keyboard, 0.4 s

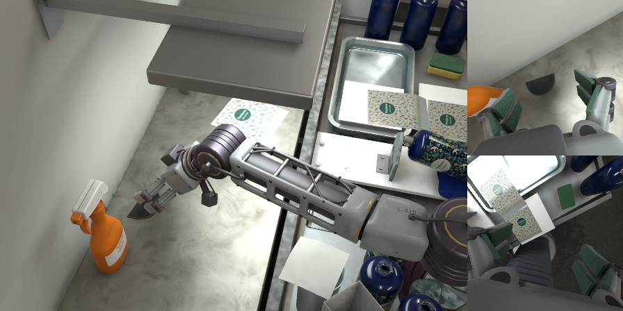R 632 736 1057, 0 100 0, 86 0 51, 112. L -164 854 648, -58 76 29, 46 2 89, 106. Camera 1032, -1 76 65, 100 1 0

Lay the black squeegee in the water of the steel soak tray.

L> a31 f3 i2 q2 j2
